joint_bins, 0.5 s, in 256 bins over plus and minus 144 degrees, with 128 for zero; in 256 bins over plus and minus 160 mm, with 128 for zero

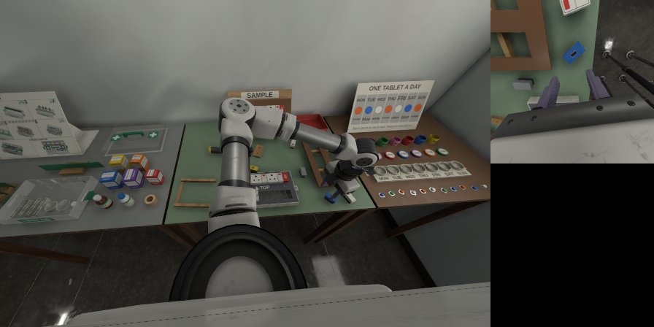R joints -4 96 100 113 89 79 -30, 522 -352 80, 0 1 -100, -98 -20 0, 52. Torso joints 665. Base. Head -4 53. Camera 244 -6 648, 61 -5 -79, -8 -100 0

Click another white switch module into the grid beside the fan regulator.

142 126 129 112 127 129 126 120 128 128 128 128 128 128
